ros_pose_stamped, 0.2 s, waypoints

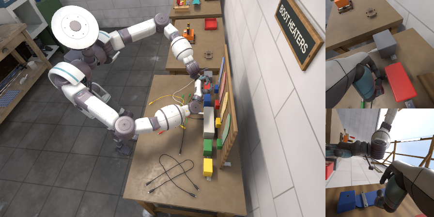R 888 234 251, 64 76 -6, -61 56 56, 10, tips 24 36 133, 26 80 136, 9 55 93. L 781 358 28, 32 -32 -89, 29 -86 41, 0, tips 24 -45 133, 27 -70 135, 9 -56 79. Base. Camera 1019 -695 1127, -32 54 -78, 92 38 -11
right_pose: {position: {x: 0.8876, y: 0.2340, z: 0.2509}, orientation: {x: -0.100, y: 0.722, z: 0.459, w: 0.508}}
right_gripper: {position: 0.0105}
right_thumb: {thumb_x: 0.0240, thumb_y: 0.0365, thumb_z: 0.1331}
right_index: {index_x: 0.0263, index_y: 0.0800, index_z: 0.1358}
right_middle: {middle_x: 0.0086, middle_y: 0.0548, middle_z: 0.0928}
left_pose: {position: {x: 0.7806, y: 0.3580, z: 0.0281}, orientation: {x: 0.956, y: 0.180, z: 0.132, w: 0.192}}
left_gripper: {position: 0.0000}
left_thumb: {thumb_x: 0.0239, thumb_y: -0.0446, thumb_z: 0.1332}
left_index: {index_x: 0.0271, index_y: -0.0703, index_z: 0.1351}
left_middle: {middle_x: 0.0087, middle_y: -0.0559, middle_z: 0.0789}
base: {forward: 0.0000, left: 0.0000, turn_left: 0.000}

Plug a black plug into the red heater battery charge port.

right_pose: {position: {x: 0.8879, y: 0.2341, z: 0.2505}, orientation: {x: -0.099, y: 0.722, z: 0.459, w: 0.508}}
right_gripper: {position: 0.0104}
right_thumb: {thumb_x: 0.0239, thumb_y: 0.0366, thumb_z: 0.1331}
right_index: {index_x: 0.0263, index_y: 0.0800, index_z: 0.1357}
right_middle: {middle_x: 0.0087, middle_y: 0.0549, middle_z: 0.0925}
left_pose: {position: {x: 0.7815, y: 0.3584, z: 0.0277}, orientation: {x: 0.956, y: 0.180, z: 0.132, w: 0.191}}
left_thumb: {thumb_x: 0.0259, thumb_y: -0.0576, thumb_z: 0.1272}
left_index: {index_x: 0.0301, index_y: -0.0563, index_z: 0.1261}
left_middle: {middle_x: 0.0087, middle_y: -0.0559, middle_z: 0.0790}
base: {forward: -0.0001, left: 0.0000, turn_left: 0.000}
